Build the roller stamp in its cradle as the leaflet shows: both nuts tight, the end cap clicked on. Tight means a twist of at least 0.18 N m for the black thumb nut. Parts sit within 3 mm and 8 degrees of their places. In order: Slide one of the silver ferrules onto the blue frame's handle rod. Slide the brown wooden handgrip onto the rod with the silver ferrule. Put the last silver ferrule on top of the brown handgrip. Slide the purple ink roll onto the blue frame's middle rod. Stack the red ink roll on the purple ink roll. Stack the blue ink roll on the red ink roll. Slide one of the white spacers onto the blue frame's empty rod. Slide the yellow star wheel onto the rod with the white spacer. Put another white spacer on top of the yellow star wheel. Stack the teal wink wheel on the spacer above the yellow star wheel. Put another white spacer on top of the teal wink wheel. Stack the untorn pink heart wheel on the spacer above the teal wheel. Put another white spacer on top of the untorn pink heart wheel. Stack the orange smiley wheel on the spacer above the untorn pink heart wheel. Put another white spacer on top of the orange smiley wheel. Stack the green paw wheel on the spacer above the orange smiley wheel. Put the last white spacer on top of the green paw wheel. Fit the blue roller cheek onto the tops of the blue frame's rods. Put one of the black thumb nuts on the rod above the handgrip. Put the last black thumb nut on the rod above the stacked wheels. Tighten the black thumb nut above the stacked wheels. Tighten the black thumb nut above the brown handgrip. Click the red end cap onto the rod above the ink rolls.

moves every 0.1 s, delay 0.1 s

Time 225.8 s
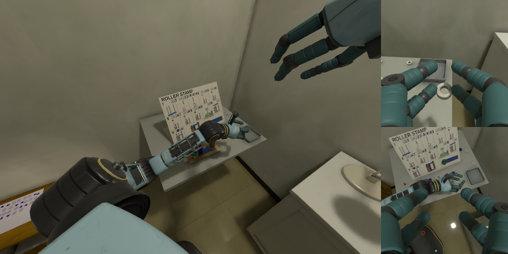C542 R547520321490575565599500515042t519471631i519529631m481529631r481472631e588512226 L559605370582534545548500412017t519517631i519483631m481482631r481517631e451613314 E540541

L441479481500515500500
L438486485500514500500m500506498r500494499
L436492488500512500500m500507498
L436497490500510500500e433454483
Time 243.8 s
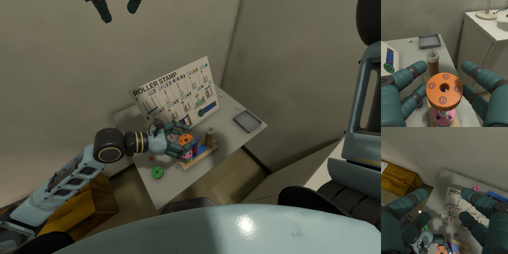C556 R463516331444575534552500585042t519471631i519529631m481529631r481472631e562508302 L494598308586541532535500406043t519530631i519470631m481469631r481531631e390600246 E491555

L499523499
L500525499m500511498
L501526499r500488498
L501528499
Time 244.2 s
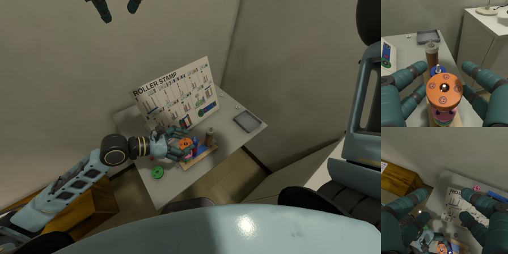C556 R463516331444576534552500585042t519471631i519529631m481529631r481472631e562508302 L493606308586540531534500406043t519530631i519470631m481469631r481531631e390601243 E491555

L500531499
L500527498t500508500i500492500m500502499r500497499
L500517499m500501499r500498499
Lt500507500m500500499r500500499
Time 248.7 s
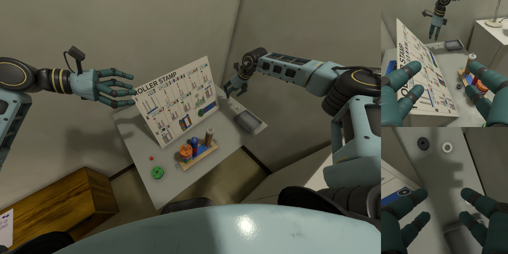C556 R557621392493596526598501521042t519471631i519529631m481529631r481472631e590552308 L450568335586541531534500406059t519538631i519462631m481463631r481538631e378579254 E491555

R535529510501509500500
R521517506
hold
R502501500501501499500
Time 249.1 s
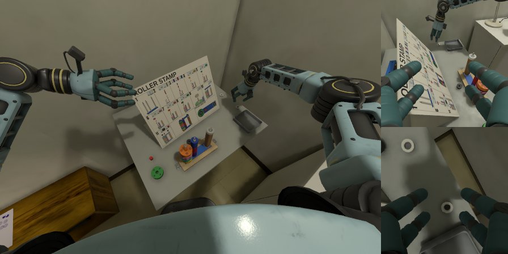C556 R570632396497596527600501510042t519471631i519529631m481529631r481472631e588558309 L450568335586541531534500406059t519538631i519462631m481463631r481538631e378579253 E491555

hold
hold
hold
hold
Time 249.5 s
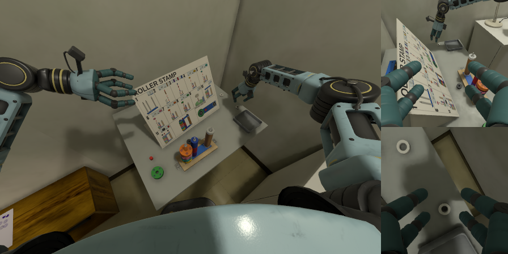C556 R570633396498596527600500509042t519471631i519529631m481529631r481472631e588558309 L450568335586541531534500406059t519538631i519462631m481463631r481538631e378579254 E491555

hold
hold
R499499499 L499500499
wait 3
R500499498r500499500
Rt500495501i500506501m500506501r500494501
Rt500483503i500518503m500518503r500482503
Rt500471502i500529502m500530502r500471502
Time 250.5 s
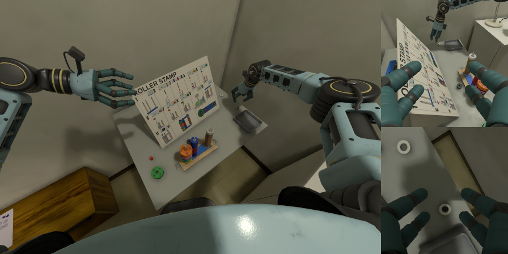C556 R570633396498596528600500509044t519470631i519530631m481530631r481470631e588558309 L450568335586541531534500406059t519538631i519462631m481463631r481538631e378579253 E491555

Rt500470499i500531499m500531499r500468499
Rt500479497i500523497m500523497
hold
hold
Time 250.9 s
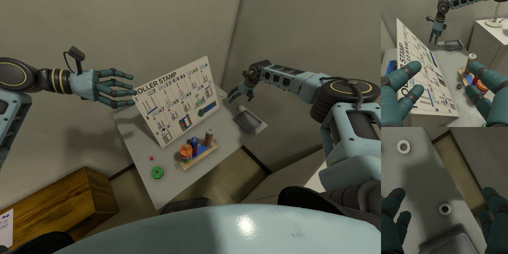C556 R570633396498596528600500509106t519438632i519560633m481561633r481439633e588558309 L450568335586541531534500406059t519538631i519462631m481463631r481538631e378579253 E491555

hold
R500499499t500505500i500495500m500495500r500505500
Rt500512500i500489500m500488500r500511500
Ri500489500r500511500
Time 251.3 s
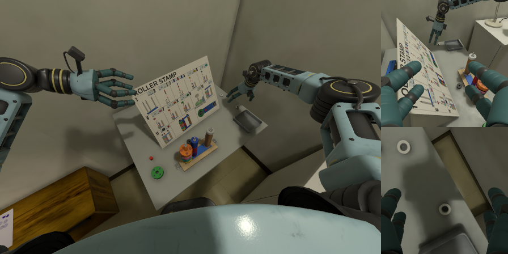C556 R570633396498596528600500509110t519437631i519563632m481563632r481437632e588558309 L450568335586541531534500406059t519538631i519462631m481463631r481538631e378579253 E491555

R500499499t500511499i500490499m500490499r500510499
Rt500511499i500490499m500490499r500510499
Rt500511495i500489499m500490499r500510499
Rt500513488i500488492m500489492r500511492
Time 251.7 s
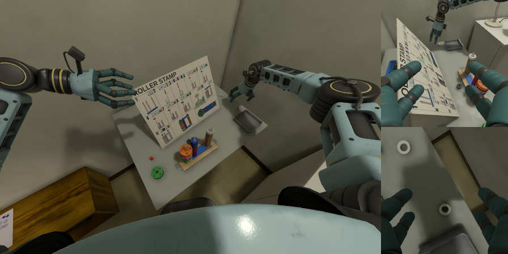C556 R570633397498596528600500509081t519453631i519550631m481550631r481450631e588558309 L450568335586541531534500406059t519538631i519462631m481463631r481538631e378579253 E491555

Rt500517483i500487487m500487487r500513487
Rt500514485i500484483m500483483r500517483
Rt500510489i500487485m500486485r500514485
Rt500503496i500490489m500490489r500510489
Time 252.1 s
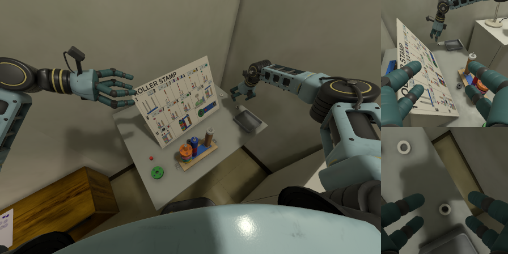C556 R570633397498596528600500509046t519471613i519533618m481533618r481467618e588558309 L450568335586541531534500406059t519538631i519462631m481463631r481538631e378579253 E491555

Rt500502498i500496496m500496496r500504496
R500500499t500501499i500497497m500498497r500502497
R500507498t500503498i500496499m500496499r500504499
R500515498t500501500i500499499m500499499r500501499
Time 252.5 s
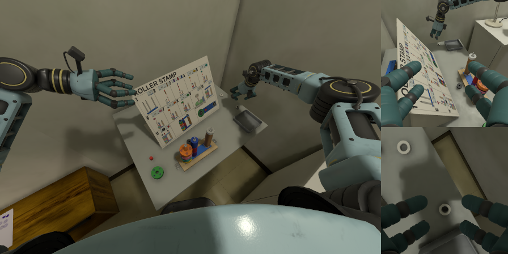C556 R570633397498596528600500509036t519474610i519526611m481526611r481474611e588558309 L450568335586541531534500406059t519538631i519462631m481463631r481538631e378579253 E491555

R500521498
R500522499t500499500
R500516499
hold
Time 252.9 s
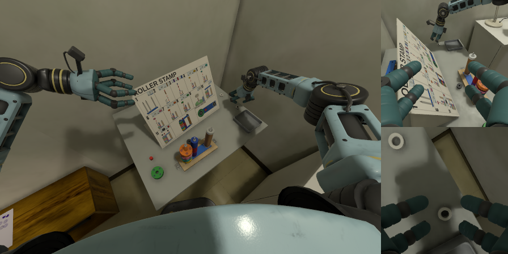C556 R570640396498596527600500509035t519475610i519525610m481525610r481475610e586561310 L450568335586541531534500406059t519538631i519462631m481463631r481538631e378579253 E491555

hold
hold
R500508499
R500518499
R499524499
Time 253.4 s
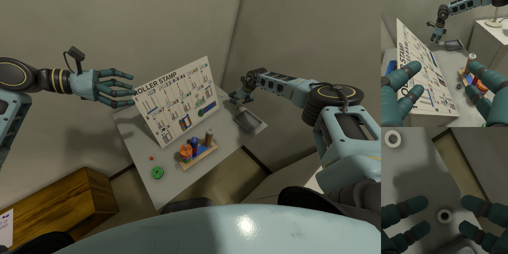C556 R570642397498596528600500509035t519475609i519526610m481525610r481474610e585563310 L450568335586541531534500406059t519538631i519462631m481463631r481538631e378579254 E491555

R499523499
R500515499
hold
R500503498t500505500i500496499m500496499r500504499
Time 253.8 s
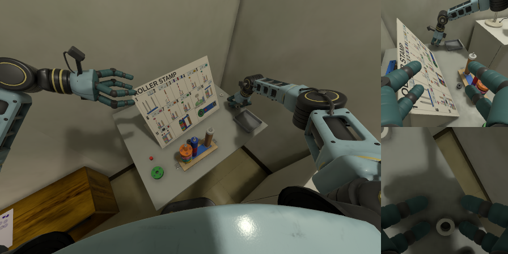C556 R570649397497596527600500509035t519475609i519526610m481525610r481475610e582567311 L450568335586541531534500406059t519538631i519462631m481463631r481538631e378579253 E491555

hold
Rm500495500r500505500
Rt500505499i500494499m500495500r500505500
Rt500505500i500495500
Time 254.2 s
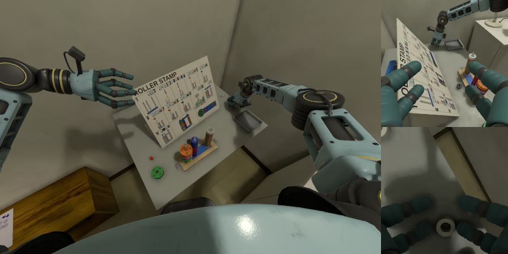C556 R570650397498596527600500509027t519479609i519522609m481522608r481478608e582568312 L450568335586541531534500406059t519538631i519462631m481463631r481538631e379580254 E491555

Rt500505500i500495500m500496501r500504501
Rt500505500i500495500m500496501r500504501
Rt500505500i500495500m500496501r500504501
Rt500505500i500495500m500501501r500499501
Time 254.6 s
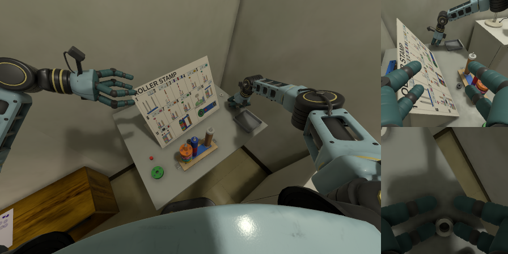C556 R570650397498596527600500509016t519485609i519517609m481518608r481482608e582568312 L450568335586541531534500406059t519538631i519462631m481463631r481538631e379580254 E491555

Rt500505500i500495500
Rt500505500i500495500
Rt500505500i500495500
Rt500505500i500495500
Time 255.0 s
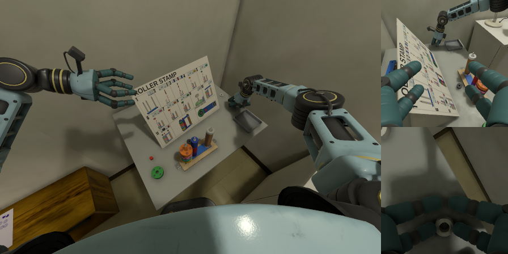C556 R570650397498596527600500509004t519491609i519511609m481517608r481482608e582568311 L450568335586541531534500406059t519538631i519462631m481463631r481538631e379580254 E491555

Ri500495500
Rt500500499i500499499m500499500r500501500
Rt500500498i500498497m500498499r500502499
R501500499t500501498i500499497
R501496499
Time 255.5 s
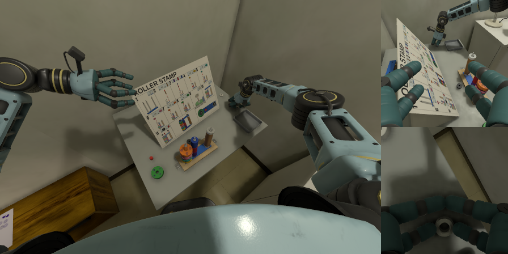C556 R570650397498596527600500509000t519494609i519508609m481517608r481482608e582568311 L450568335586541531534500406059t519538631i519462631m481463631r481538631e379580254 E491555

R500491499m500498500r500502500
R500486499
R500484498
R500484498
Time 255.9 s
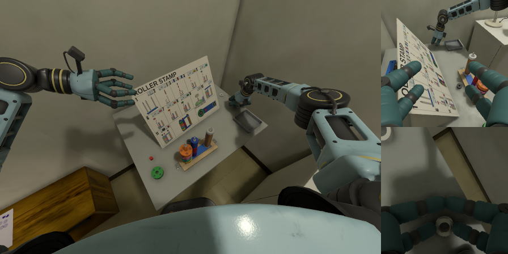C556 R570647397498596528600500509000t519495608i519508608m481517609r481482609e583566311 L450568335586541531534500406059t519538631i519462631m481463631r481538631e378579253 E491555

R500486498i500498500
R501490499
R500494499
hold
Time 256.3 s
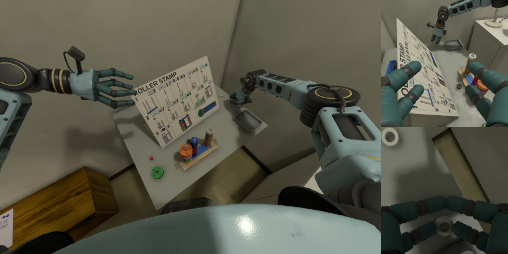C556 R570643397498596528600500509000t519495608i519508609m481517609r481483609e585564310 L450568335586541531534500406059t519538631i519462631m481463631r481538631e378579253 E491555

Ri500499499
hold
R498498498500499501500e498498501
R490491493500497501500e504490499
R480481487501494500500
R469471480502491500500
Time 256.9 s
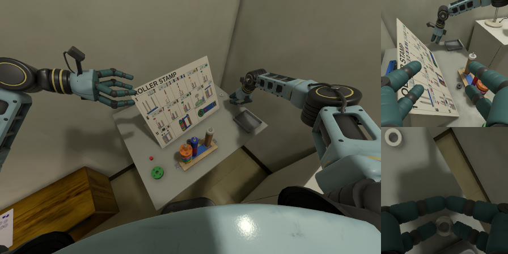C556 R569642396497596527600501510000t519495608i519508609m481517609r481483609e586562310 L450568335586541531534500406059t519538631i519462631m481463631r481538631e378579253 E491555

R461464474502488500500
R456460471502487501500
R454459470502486501500
R454460469502487501500
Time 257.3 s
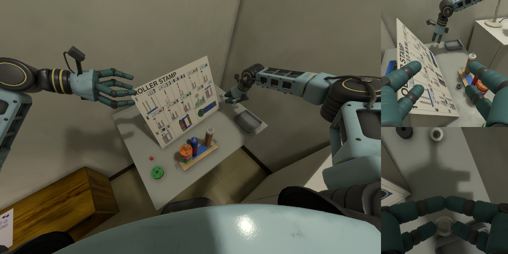C556 R557631389494595530598500522000t519495608i519508609m481517609r481483609e593554307 L450568335586541531534500406059t519538631i519462631m481463631r481538631e378580253 E491555

R454461469501487501500
R453462468501487501500
R453462467501487501500
R453463465501488501500
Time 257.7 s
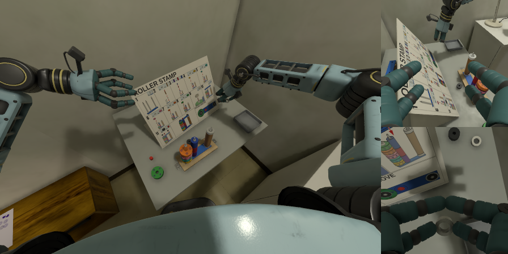C556 R541618379488594531593500537000t519495608i519508609m481517609r481483609e596548305 L450568335586541531534500406059t519538631i519462631m481463631r481538631e378580254 E491555

R453464464501489501500
R454466462500490501500e491484504
R454468461500490501500e489483505
R454471459500491501500e487484506
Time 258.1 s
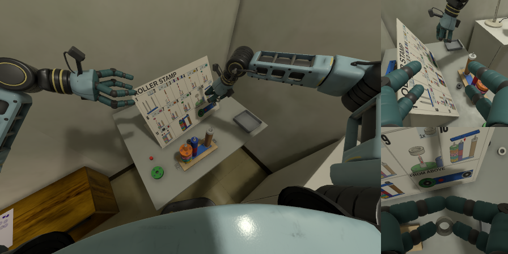C556 R525606367483594531587500549000t519495608i519508609m481517609r481483609e595544305 L450568335586541531534500406059t519538631i519462631m481463631r481538631e378580254 E491555

R454474456500492501500e485486507
R455477454500494501500e481485508
R456480452500496501500
R457484450
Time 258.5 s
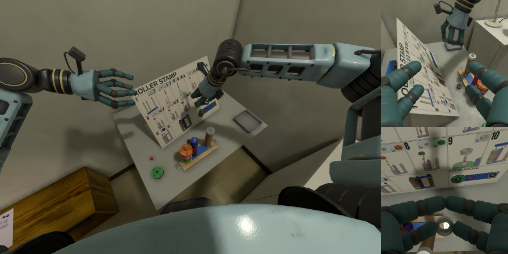C556 R509596353480593530582500557000t519495608i519508609m481517609r481483609e590538307 L450568335586541531534500406059t519538631i519462631m481463631r481538631e379580254 E491555

R457489448500499501500
R459495446500500501500
R461500445500501501500
R463505443500502501500
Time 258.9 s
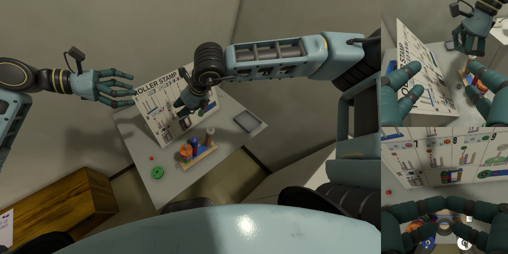C556 R494592336479593530582500558000t519495608i519508609m481517609r481483609e581533310 L450568335586541531534500406059t519538631i519462631m481463631r481538631e379580254 E491555

R465510443500503501500e455489509
R467514443500503501500
R469518443499503500500
R472523445499503500500
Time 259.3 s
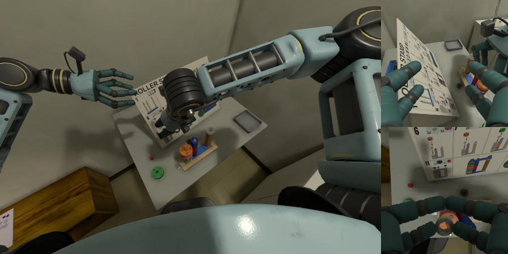C556 R481595316479593531583500555000t519495608i519508609m481517609r481483609e566529314 L450568335586541531534500406059t519538631i519462631m481463631r481538631e379580254 E491555

R475530446498503500500
R481538450498503500500
R488545455498503499500
R496553463497502499500
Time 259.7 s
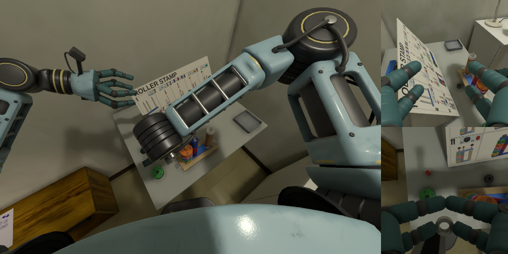C556 R472605298481593531586500552000t519495608i519508609m481517609r481483609e547531315 L450568335586541531534500406059t519538631i519462631m481463631r481538631e379580254 E491555

R503558470496502499500
R510561478495501499500
R515560485495501498500
R516552491496500498500e493525501
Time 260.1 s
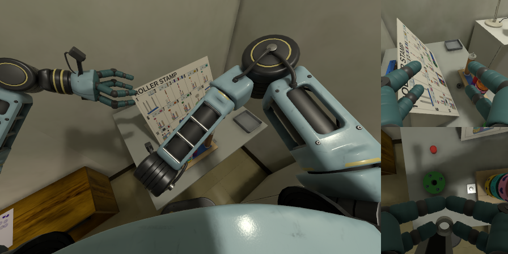C556 R471625287484595528587500549000t519495608i519508609m481517609r481483609e535541315 L450568335586541531534500406059t519538631i519462631m481463631r481538631e379580254 E491555

R514543494
R509532497
R505526498499500500500
R502522499
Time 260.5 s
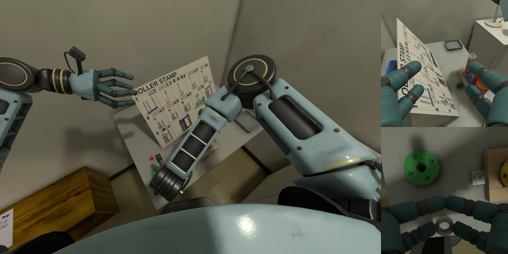C556 R476641285486596525587500549000t519495608i519508609m481517609r481483609e532549315 L450568335586541531534500406059t519538631i519462631m481463631r481538631e379580254 E491555

R502520499
R501514500
hold
hold
